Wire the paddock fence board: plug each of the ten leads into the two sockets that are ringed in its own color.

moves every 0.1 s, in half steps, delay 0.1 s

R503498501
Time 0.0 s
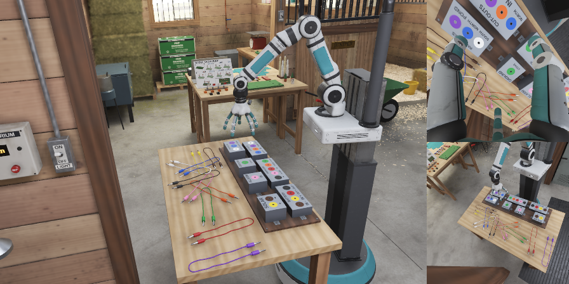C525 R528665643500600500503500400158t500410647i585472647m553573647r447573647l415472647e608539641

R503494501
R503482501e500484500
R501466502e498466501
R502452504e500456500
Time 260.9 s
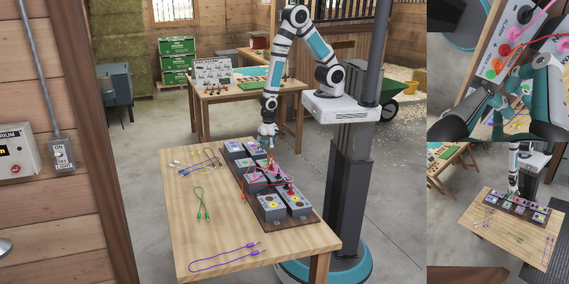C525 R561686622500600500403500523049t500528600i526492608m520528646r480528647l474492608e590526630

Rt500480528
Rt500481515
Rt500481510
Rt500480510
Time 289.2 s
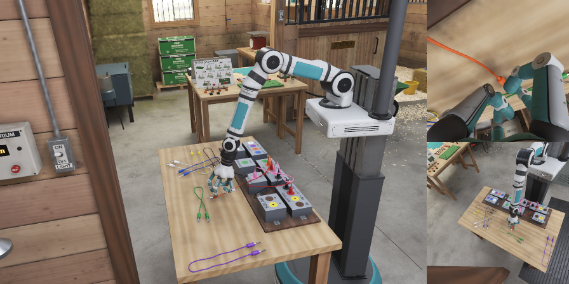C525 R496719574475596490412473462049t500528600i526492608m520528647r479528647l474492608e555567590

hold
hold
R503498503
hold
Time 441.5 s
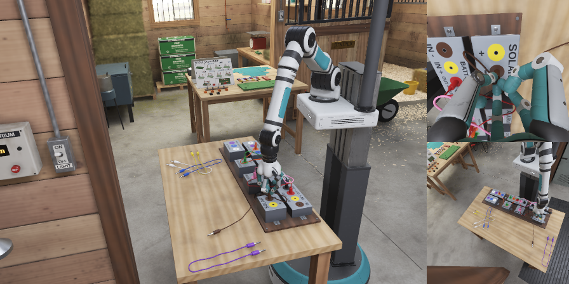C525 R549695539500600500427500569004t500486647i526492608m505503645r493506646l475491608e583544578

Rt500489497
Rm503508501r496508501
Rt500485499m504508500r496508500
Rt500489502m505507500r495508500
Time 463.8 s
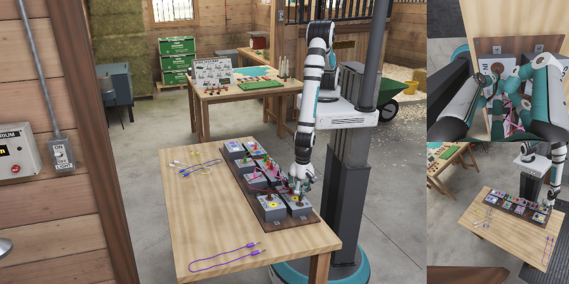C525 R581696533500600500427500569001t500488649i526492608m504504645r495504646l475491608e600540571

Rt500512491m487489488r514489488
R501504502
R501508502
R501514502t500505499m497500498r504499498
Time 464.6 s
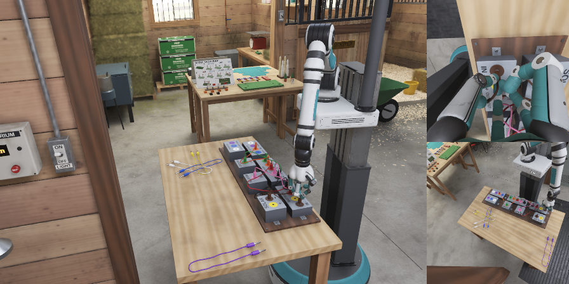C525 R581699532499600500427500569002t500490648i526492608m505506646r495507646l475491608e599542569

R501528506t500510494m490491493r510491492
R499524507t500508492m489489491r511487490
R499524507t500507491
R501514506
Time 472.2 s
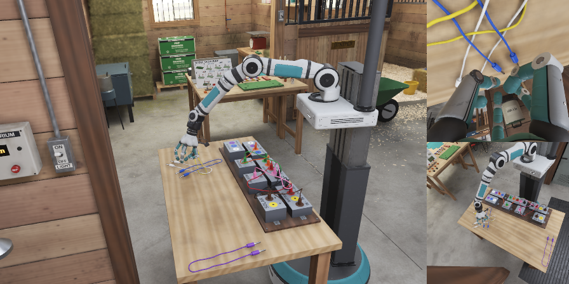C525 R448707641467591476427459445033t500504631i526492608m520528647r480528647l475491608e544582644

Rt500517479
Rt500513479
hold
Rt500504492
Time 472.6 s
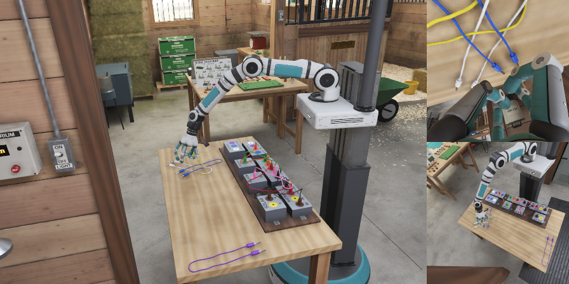C525 R448707641467591476427459445047t500526605i526492608m520528647r480528647l475491608e544582644

hold
hold
R503530501
R503560501
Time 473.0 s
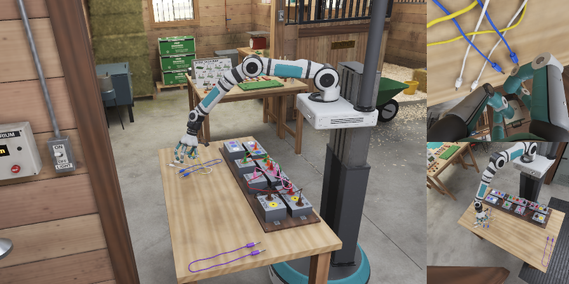C525 R448708641467591476427459445049t500528600i526492608m520528647r480528647l475491608e544584644

R502564499
R500546500
R503530501
R503518501
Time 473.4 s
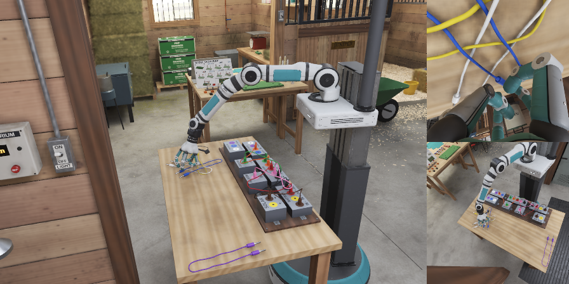C525 R448719641468591475427459445049t500528600i526492608m520528647r480528647l475491608e543593645

R501508502
hold
hold
hold
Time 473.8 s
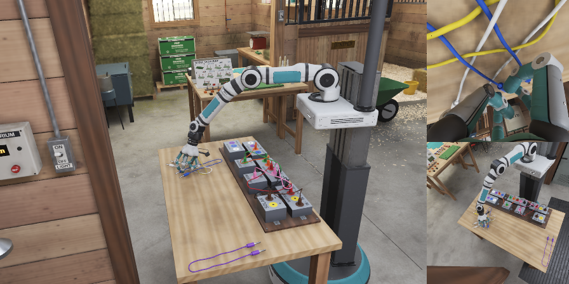C525 R448722641467591476427459445049t500528600i526492608m520528647r480528647l475491608e543596645

hold
Rm497496501r503496501
hold
Rm497496501r503496501
Rm497496501r503496501
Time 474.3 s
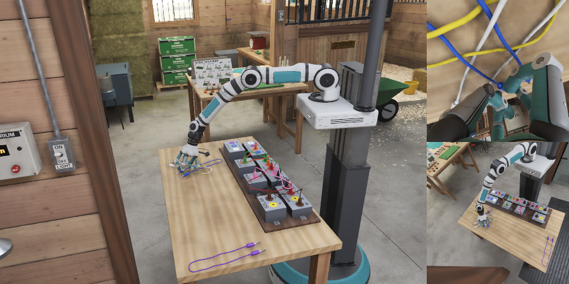C525 R448722641467591476427459445044t500528600i526492608m518525648r482525648l475491608e543596645

Rm497496501r503496501
Rm497496501r503496501
Rm497496500r503495500
Rm496495499r504494499
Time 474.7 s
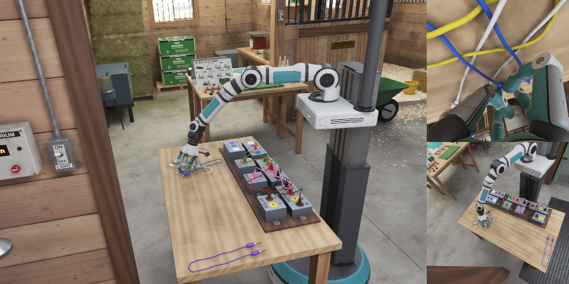C525 R448722641467591476427459445038t500528600i526492608m515521649r485521649l475491608e543596645

Rm495494498r505493498
Rm495494498r505493498
Rm495495498r507494497
Rt500500499m494495498r508494496
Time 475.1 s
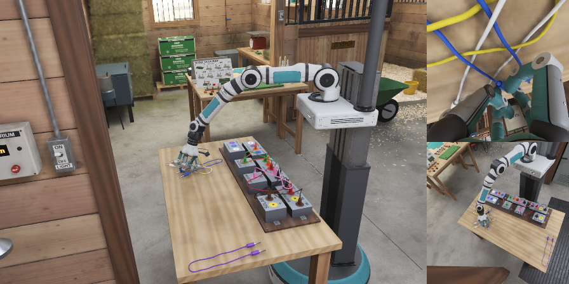C525 R447722641467591476427459445030t500528600i526492608m513516648r487515648l475491608e543596645

Rm492496498r511494495
Rm490497497r512495495
Rm487496495r513496494
hold
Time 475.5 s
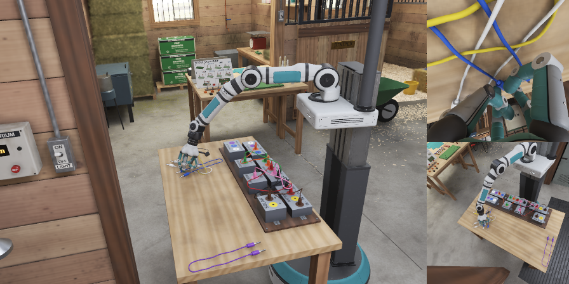C525 R447722641467591476427459445027t500528599i526492608m513514648r488513647l475491608e543596645

hold
R504504500
R504502500
R504494500t500500501r510498496
R503484501t500500499r510497496
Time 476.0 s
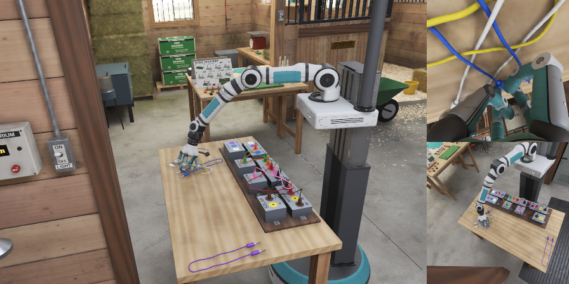C525 R448722641467591475427459445027t500528599i526492608m513514648r488513647l475491608e543595645

R503472503
R505464507500506500500r510498496
R506454513500516500500
R505456517500526500500t500500501m488498496
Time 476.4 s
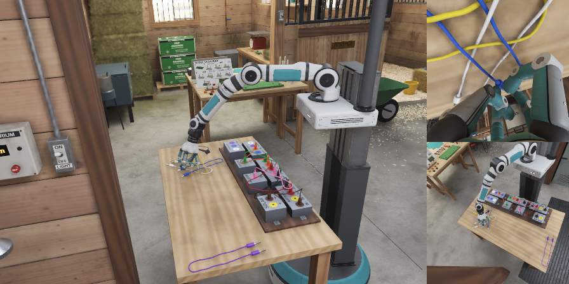C525 R448716642466591477425459447026t500528598i526492608m513513648r488512647l475491608e543588645

R502468521500534500500
R502482521499536498500
R502488519500536500500
R499490518500536500500
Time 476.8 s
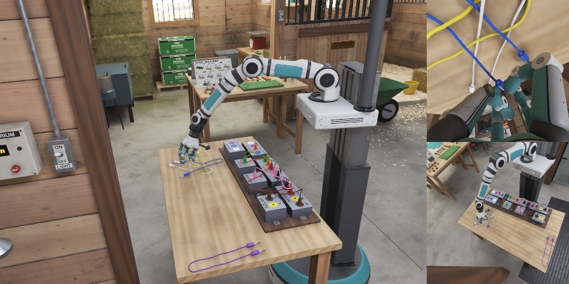C525 R448711646463591484416459465026t500528599i526492608m513513648r488512647l475491608e544582644

R501494517500536500500
R502494519500538500500
R503494518500538500500
R503496516500536500500
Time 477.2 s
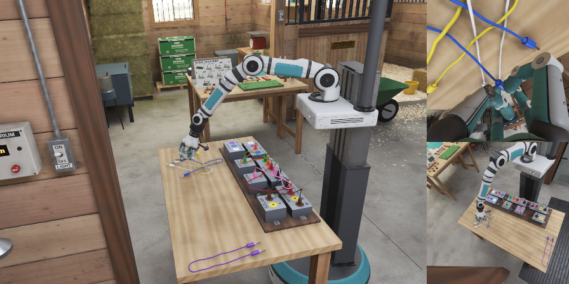C525 R448710651460591497409459493026t500528599i526492608m513513648r488512647l475491608e544579643

R503498516500534500500
R503498516501534502500
R505498515500536500500
R506496515500536500500
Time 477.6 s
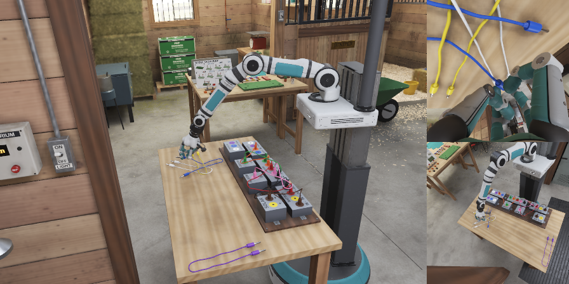C525 R448709654460591507410459516026t500528599i526492608m513513648r488512647l475491608e544579641

R505498517500536500500
R505498517500536500500
R507500517500538500500
R507498517501538502500
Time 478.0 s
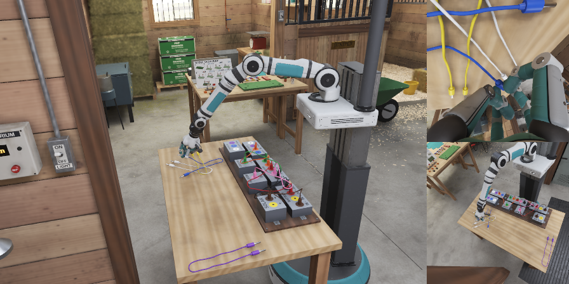C525 R449709658463591518418459540026t500528599i526492608m513513648r488512647l475491608e544580639

R507500517500538500500
R507504517500538500500
R505508517500538500500
R505514517500536500500
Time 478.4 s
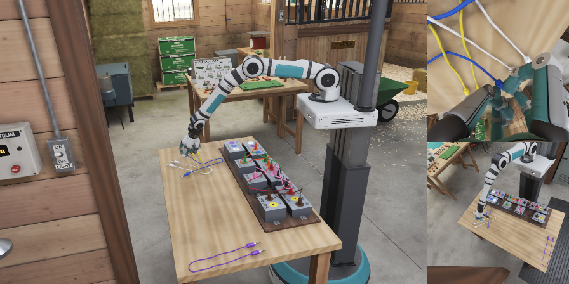C525 R450710661469591526430459559026t500528599i526492608m513513648r488512647l475491608e543582638

R504524520500534500500
R503534518500528500500
R500536511501516502500
R498532505501506502500
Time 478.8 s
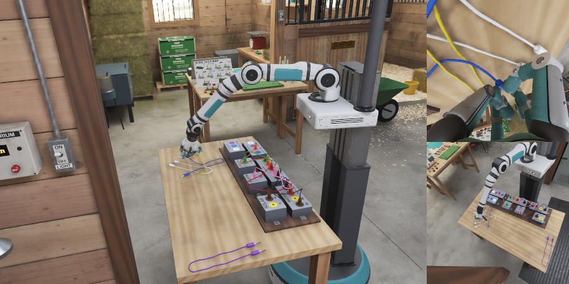C525 R451716665477591533447459574026t500528599i526492608m513513648r488512647l475491608e542591638

R501524502
R503512501
R501502502
R501498502
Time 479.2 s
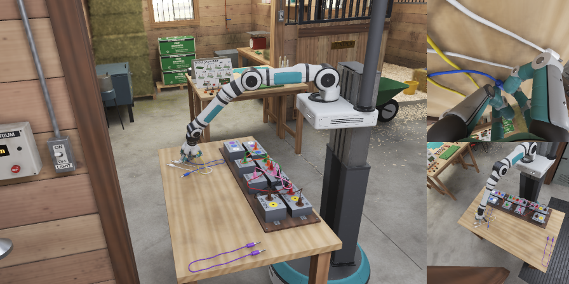C525 R450721666477591534449459576026t500528599i526492608m513513648r488512647l475491608e542597638

hold
hold
Rt500500501m503504500r497504500
Rt500500499
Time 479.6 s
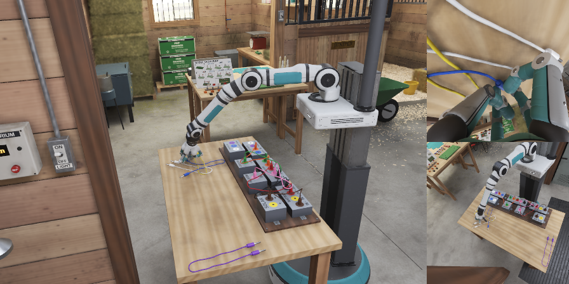C525 R450721666477591534449459576027t500528600i526492608m513514648r487513647l475491608e542597638

Rm503504500r497504500
Rm503504500r497504500
Rm502505500r498505500
Rt500500501m502505500r499505500
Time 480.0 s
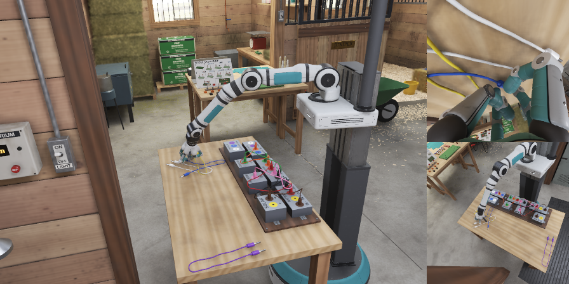C525 R450721666477591534449459576035t500528598i526492608m517519648r484518646l475491608e542597638

Rt500500502m501505499r499505499
Rm502505499r498505500
Rm502505499r497506500
Rm503505500r496506501
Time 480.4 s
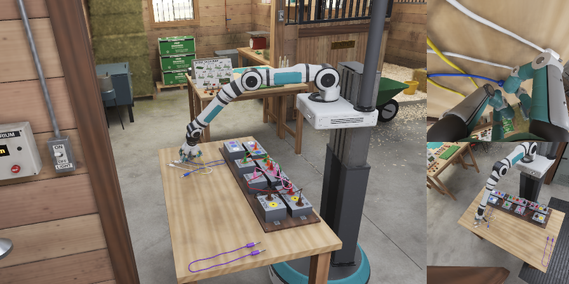C525 R450721666477591534449459576043t500528600i526492608m518524647r482523646l475491608e542597638

hold
Rt500500499
Rt500500498
R503494501t500500499r500501500
R503470501
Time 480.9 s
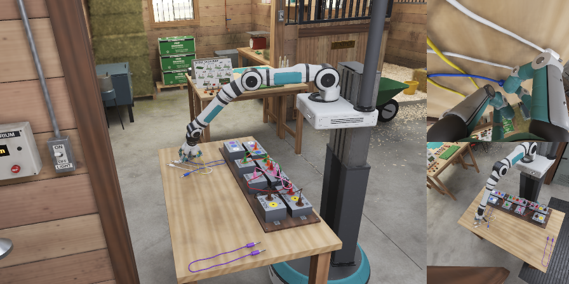C525 R450721666477591534449459576049t500528599i526492608m520528647r480527647l475491608e542597638

R502442499t500500501
R502428499
R503434501
R503460501
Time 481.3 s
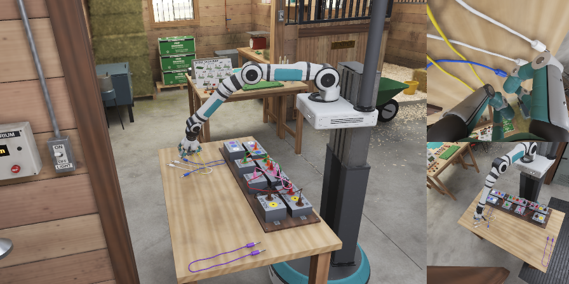C525 R450711666476591534449459576049t500528600i526492608m520528647r480528647l475491608e542588638

R503486501
hold
hold
Rt500499501i500500501m500501500l500500501
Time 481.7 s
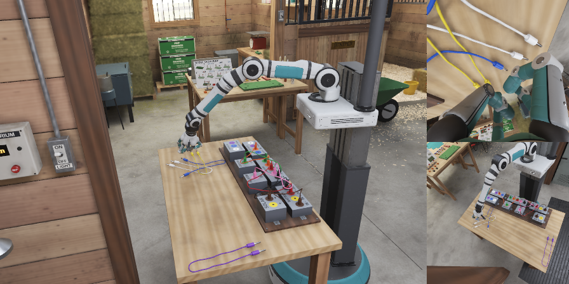C525 R450706666477591534449459576049t500528600i526492608m520528647r480528647l475491608e543583638

Rt500490517i506498513m505507502r495506502l494498513
Rt500461543i531490533m515521505r485521505l469490533
Rt500413550i565479531m523532503r475534503l435479532
Rt500395529i576475511m527538497r475535498l426476512
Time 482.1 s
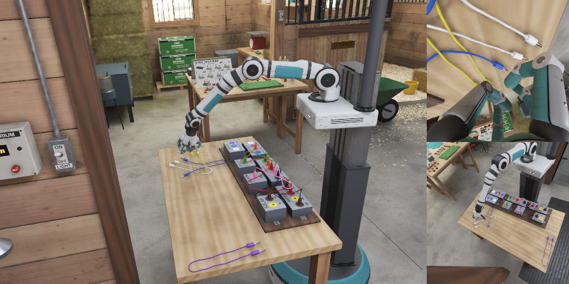C525 R450706666477591534449459576054t500508630i540487632m529539651r471539651l461487631e543583638

Ri560481491m520528495r480527495l440481491
Rt500458493i531490485l469490485
Rl487496491
Ri504498496r498503499l496499496
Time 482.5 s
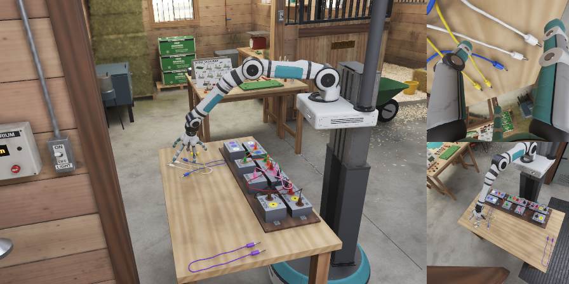C525 R450706666477591534449459576157t500415648i609465633m551571648r449570648l391464633e543583638

Ri502499498l496499496
Rt500499500
Rl497499498 B500501500
B502509500
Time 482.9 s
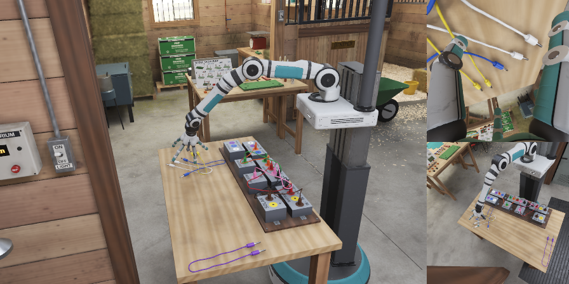C525 R450706666477591534449459576158t500410647i613463629m553573647r447573647l390464632e543583638

Rl498499498 B506523500
B510538499
B512547499
B512549500
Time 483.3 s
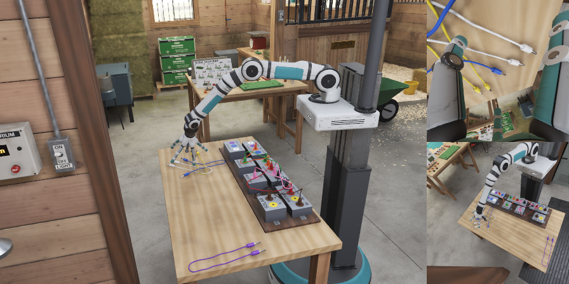C525 R448706655477591534449459576158t500410647i613463629m553573647r447573647l387463629e540584624

B511542500
B507529500
B503512500
R505498511
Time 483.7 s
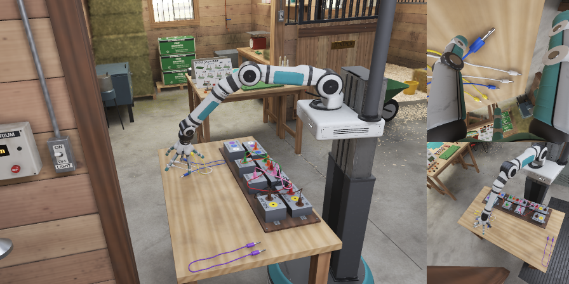C525 R444706637477591535449458576158t500410647i613463629m553573647r447573647l387463629e537583610

hold
hold
hold
hold
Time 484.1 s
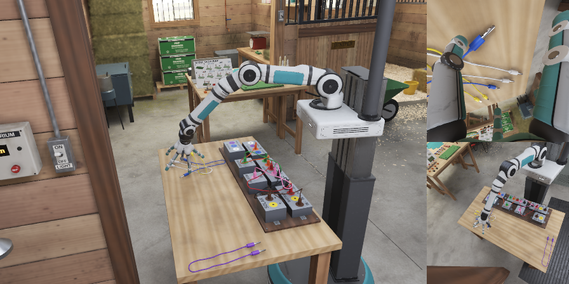C525 R444706639477591534449459576158t500410647i613463629m553573647r447573647l387463629e537583611

hold
hold
hold
R509486490487500490500t500503500m498498500r502497500
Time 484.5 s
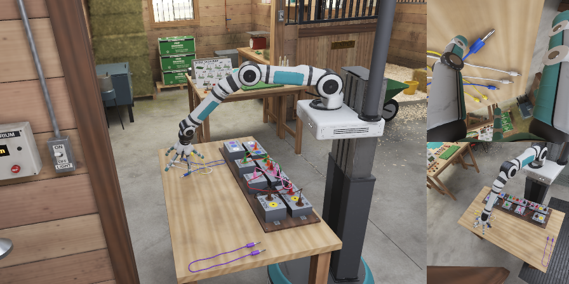C525 R444706639477591534449459576158t500410647i613463629m553573647r447573647l387463629e537583611

R515476478475498483500t500507500m496495500r504495500
R518478471470498480500t500510500m495492500r506492500
R520490465467498479500t500511500m494491500r506492500
R520504465466496478500t500509500m494492500r506491500
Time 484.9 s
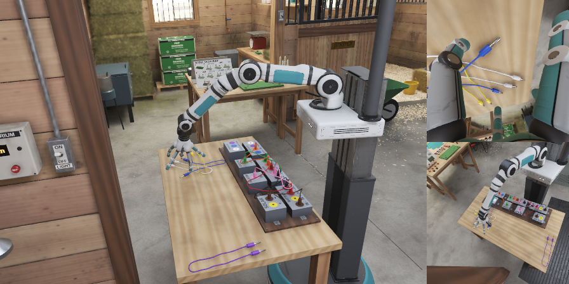C525 R447703634486597520445475580151t500417647i613463629m549568647r451567647l387463629e537582613

R518514471470496480500t500507500m494492500r506491500
R512512482482498488500t500505499m494492499r506491499
Rt500505500m494492500r507491500
R503496501497500499500t500506500m494492500r507491500
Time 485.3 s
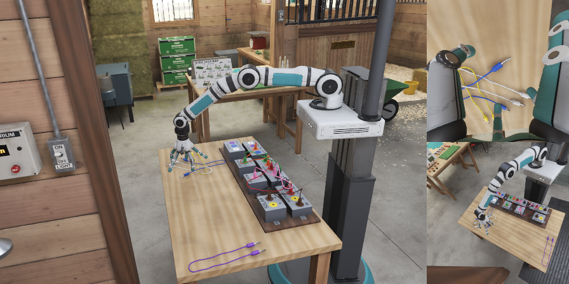C525 R450706627499600501442499581127t500427647i613463629m542557647r458557647l387463629e537588615

R503498501t500507500m494491500r507491500
Rt500508500m494491500r507491500
Rt500508500m494491500r507491500
Rt500508500m493491500r507491500
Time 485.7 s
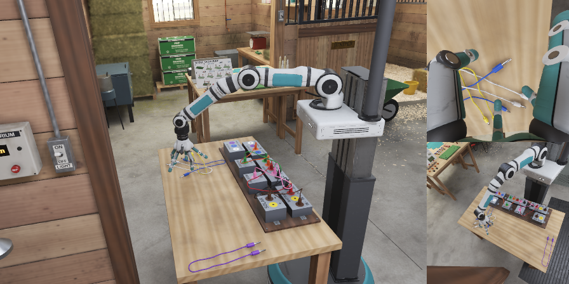C525 R450706627500600499442500581102t500436647i613463629m534546647r467545647l387463629e537589616

Rt500508500m493491500r507490500
Rt500508500m493490500r507490500
Rt500509500m493490500r507490500
Rt500510500m493490500r507490500
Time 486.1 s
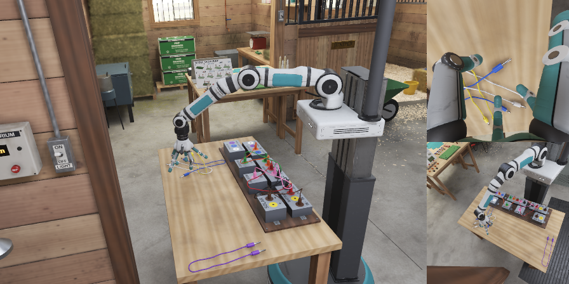C525 R450706627500600500442500581078t500446647i613463629m526536647r475534647l387463629e537589616

Rt500511500m493490500r507490500
Rt500511500m493490500r506491500
Rt500512500m496495500r503495500
Rt500512500m496495500r503497500
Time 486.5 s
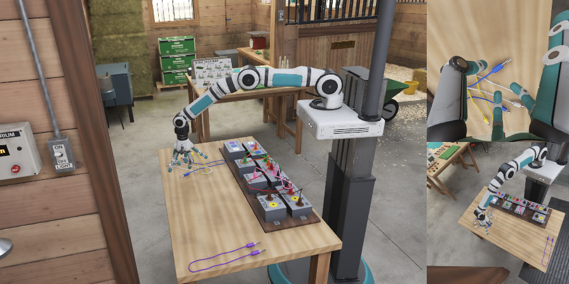C525 R450706627500600500442500581051t500459647i613463629m518525647r483523647l387463629e537589616

Rt500512500
Rt500503498m497496498r503496498
Rt500513494i496502504m492489494r508489494l503501502
Rt500502500i500501500m500500499r499500500l500501500
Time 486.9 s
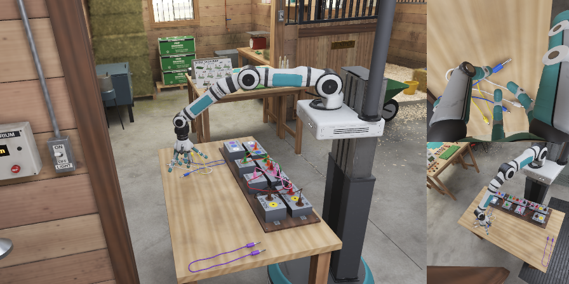C525 R450706627500600500442500581039t500470647i613463629m515521647r485521647l387463629e537589616

Rt500504499i499500501m498497499r501498499l500501500
Rt500510496i497501503m495493496r505493496l503501503
Rt500498502i501499499m503503502r498503502l499499499
Rt500497502m502503502r498502502l499499499
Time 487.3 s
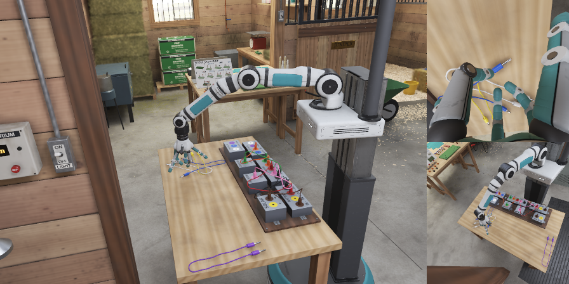C525 R450706627500600500442500581026t500477644i612464630m512516644r488516644l388464630e537589615

Rt500493504m505508504r495508504
hold
hold
Rm501501500r499501500
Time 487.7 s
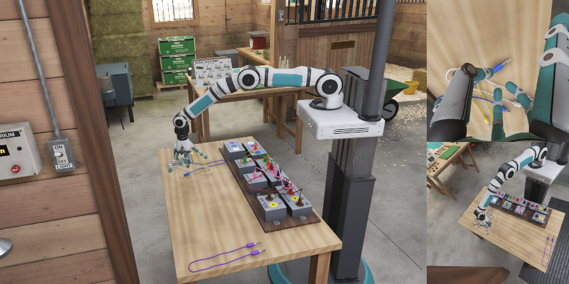C525 R450706627500600500442500581034t500474646i611464631m514520646r486520646l388463630e537589615

hold
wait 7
R503530501
R503560501
R503564501
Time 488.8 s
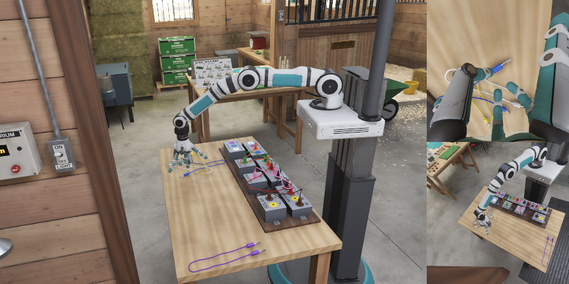C525 R450708627500600500442500581036t500473646i611464631m515521646r485521646l388463629e536592616

R500546500
R503532501
R503520501
R503508501
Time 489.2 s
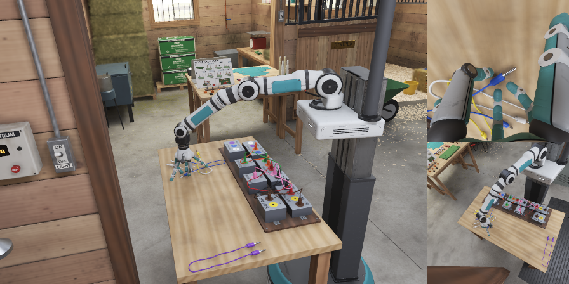C525 R450720627500600500442500581036t500473646i611464631m515521646r485521646l388463629e536604616

hold
hold
Rt500503500m498498500r502498500
Rt500505500m498496500r503496500
Rm498496500
